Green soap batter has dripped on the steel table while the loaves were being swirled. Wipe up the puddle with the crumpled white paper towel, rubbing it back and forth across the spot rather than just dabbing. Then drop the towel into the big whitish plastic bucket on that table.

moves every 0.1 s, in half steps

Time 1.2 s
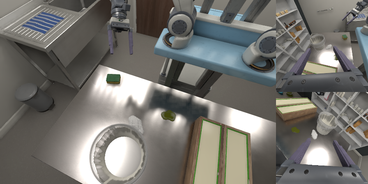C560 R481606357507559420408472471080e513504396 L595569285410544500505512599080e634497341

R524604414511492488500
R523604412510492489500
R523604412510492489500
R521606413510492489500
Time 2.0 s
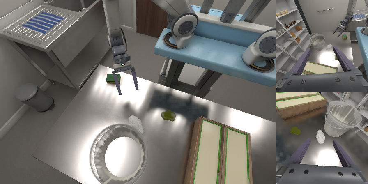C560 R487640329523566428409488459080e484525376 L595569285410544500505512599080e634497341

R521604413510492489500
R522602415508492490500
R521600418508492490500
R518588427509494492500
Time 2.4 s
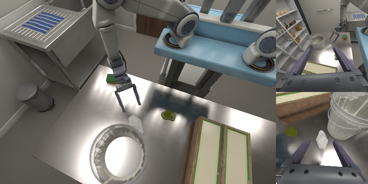C560 R491659312532568434411497454080e477541359 L595569285410544500505512599080e634497341

R515570441507494493500
R509544461
R504522481
hold
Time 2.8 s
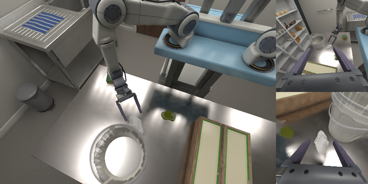C560 R493667306535569436412500452080e476550350 L595569285410544500505512599080e634497341

hold
R502502499
R505518492
R509536485
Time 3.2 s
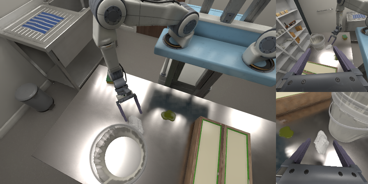C560 R493668305535569436412500452080e476551349 L595569285410544500505512599080e634497340

R514556477
R515568471
R516566473
R514558477
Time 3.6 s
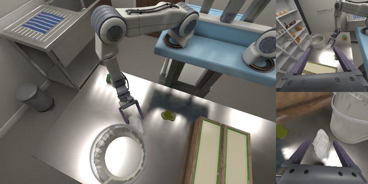C560 R496679301535569436412500452080e476561343 L595569285410544500505512599080e634497341

R510546482
R508538486
R505524490
hold
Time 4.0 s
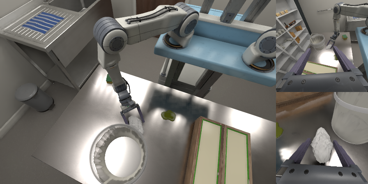C560 R497685299535569436412500452080e476568340 L595569285410544500505512599080e634497341

hold
hold
R500500500500500500460
R500500500500500500460
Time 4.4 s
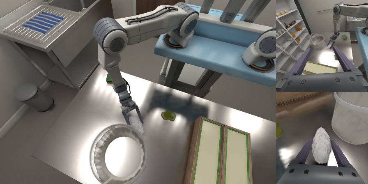C560 R497685298535569436412500452062e476568340 L595569285410544500505512599080e634497340

R500500500500500500490
R498500501500500500490
R498500501500500500490
R500500500500500500490
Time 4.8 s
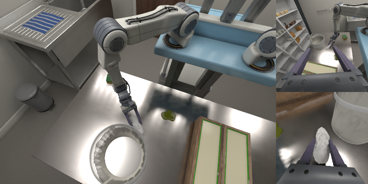C560 R497685298535569436412500452044e476568340 L595569285410544500505512599080e634497340

R500500500500500500490
R500500500500500500490
R501500502500500500490
R500500500500500500490
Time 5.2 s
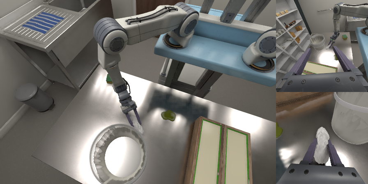C560 R497685298535569436412500452031e476568340 L595569285410544500505512599080e634497340

R500500500500500500490
R500500500500500500490
R500500500500500500490
R500500500500500500490
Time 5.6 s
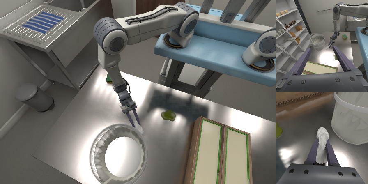C560 R497685298535569436412500452021e476568340 L595569285410544500505512599080e634497340

R500500500500500500490
R500502500500500500490
R503498501500500500490
R513480501500500500491
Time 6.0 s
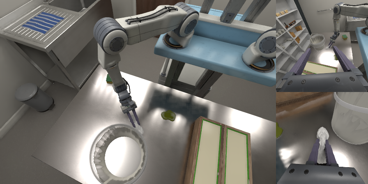C560 R497685298535568436412500452017e476568340 L595569285410544500505512599080e634497340

R527460502500500500491
R552448503501492502491
R575448507501484502500
R591462509503472501500
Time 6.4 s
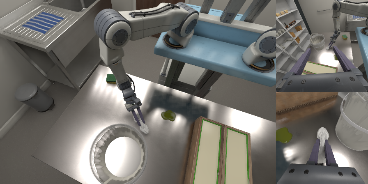C560 R506677299538569438415499447016e479560338 L595569285410544500505512599080e634497340

R600476512503462501500
R603490513503454501500
R605498512504454502500
R605506512501460502500
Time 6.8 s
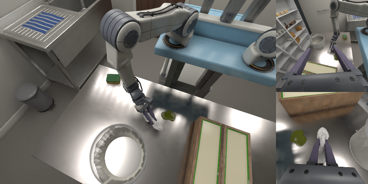C560 R523675301551571451431500428016e486557330 L595569285410544500505512599080e634497341

R603512513501470502500
R592518510500482500500
R573518506
R545514504
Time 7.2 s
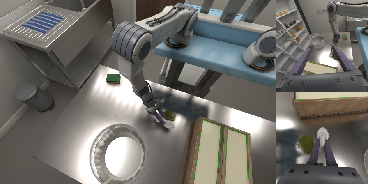C560 R537678302555571457439500421016e495560321 L595569285410544500505512599080e634497341

hold
hold
hold
hold
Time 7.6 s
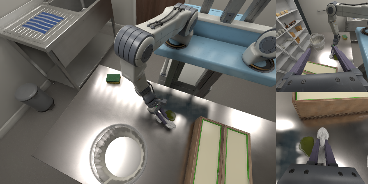C560 R540678302555571457439500421016e496561320 L595569285410544500505512599080e634497341

R496506524
R494516546
R493532552
R496544538
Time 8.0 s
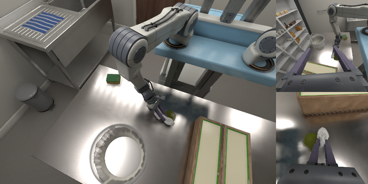C560 R539682309556571456438500421016e492564322 L595569285410544500505512599080e634497340

R511538514
R528522496
R542508488
R545504485
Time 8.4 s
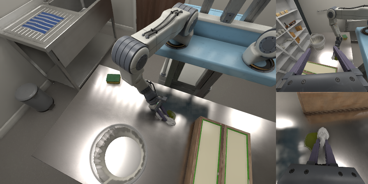C560 R543685309555571456439500421016e493570320 L595569285410544500505512599080e634497340

R526504500
R500502519
R481502533
R477502538
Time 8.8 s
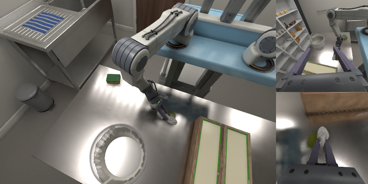C560 R543685311556571456439499421016e493571320 L595569285410544500505512599080e634497340

R494502525503500501500
R518502505
R535502492
R542498488
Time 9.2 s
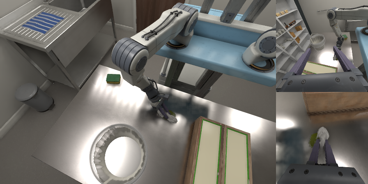C560 R546685313555571457439500421016e493571320 L595569285410544500505512599080e634497340

R532482491
R525462498
R531456511
R547464525
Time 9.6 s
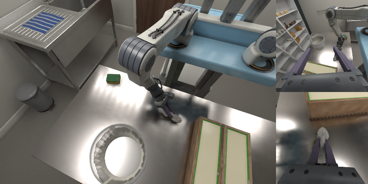C560 R551680313555571457438500421016e498567317 L595569285410544500505512599080e634497341

R559486536
R561508537
R542532525
R519546514
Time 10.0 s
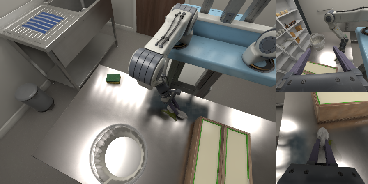C560 R559681318555571457439500421016e505573312 L595569285410544500505512599080e634497341

R489538509
R468522513
R456508516
R455504515
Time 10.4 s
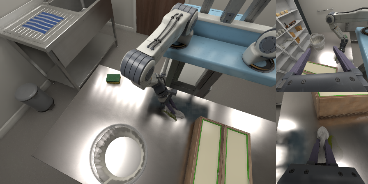C560 R555685320556571457438500421016e498578315 L595569285410544500505512599080e634497340

R475504497
R499502479
R518502465
R523502462
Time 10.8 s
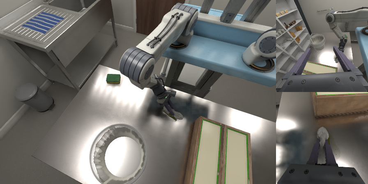C560 R555685317555571457439500421016e498576316 L595569285410544500505512599080e634497340

R506502475
R483502492
R463502505
R457498511
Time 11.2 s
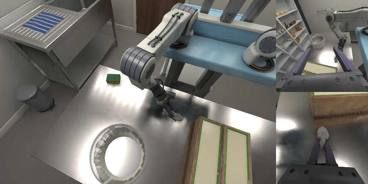C560 R553685316556571457439500421016e499575315 L595569285410544500505512599080e634497340

R468480509
R485462502
R505456485
R517466470
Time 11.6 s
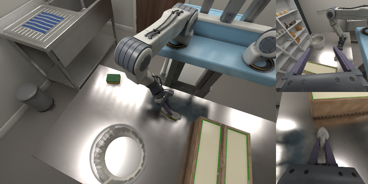C560 R550680316555571457439500421016e495569319 L595569285410544500505512599080e634497340

R522486460
R523508457
R517530470
R506546487
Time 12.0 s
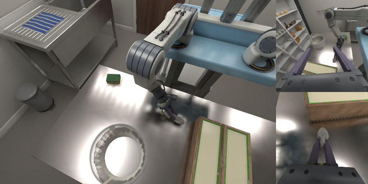C560 R554682309555571457439500421016e504567313 L595569285410544500505512599080e634497341

R487538506
R471522518
R461508525
R461504525
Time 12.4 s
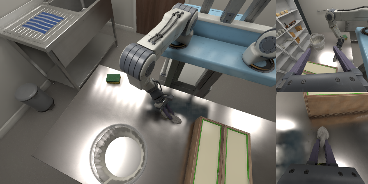C560 R550685311556571457439500421016e498572316 L595569285410544500505512599080e634497340

R483504506
R509504485
R530502465
R533502462
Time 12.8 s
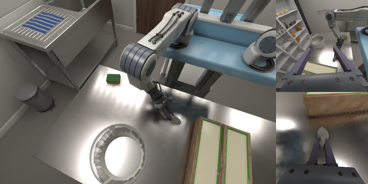C560 R551685310555571457439500421016e499572315 L595569285410544500505512599080e634497340

R508502490
R476502525
R449502551
R447502558
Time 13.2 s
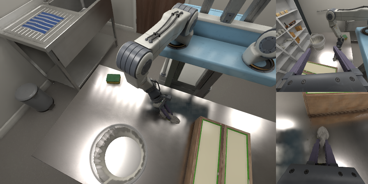C560 R547685313555571456438500421016e496572317 L595569285410544500505512599080e634497340

R488502529
R536502494
R574502467
R582502462
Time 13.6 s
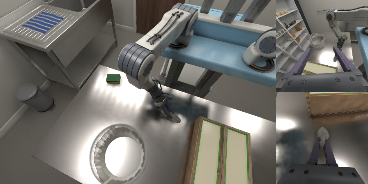C560 R552685312555571457439500421016e497573316 L595569285410544500505512599080e634497340

R548502486
R504502517
R461502546
R441502564
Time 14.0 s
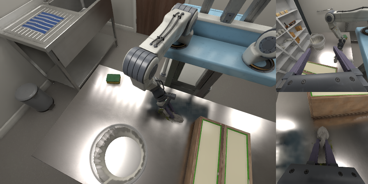C560 R552685315555571456438500421016e501574314 L595569285410544500505512599080e634497340

R437502568
R449502558
R491502527
R536502494
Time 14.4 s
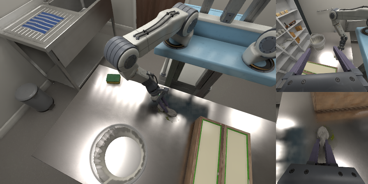C560 R546685323555571456438500421016e485575327 L595569285410544500505512599080e634497340

R571502469
R581498460
R561484469
R528464477
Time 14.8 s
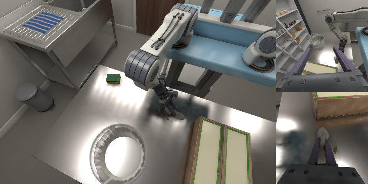C560 R557684317555572457438500421016e502576313 L595569285410544500505512599080e634497341

R487446473
R457438459
R436442444
R422450433
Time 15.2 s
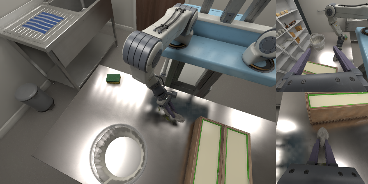C560 R552676311555571457438500421016e502562315 L595569285410544500505512599080e634497341

R418456431
R422460433
R437468445
R450476458
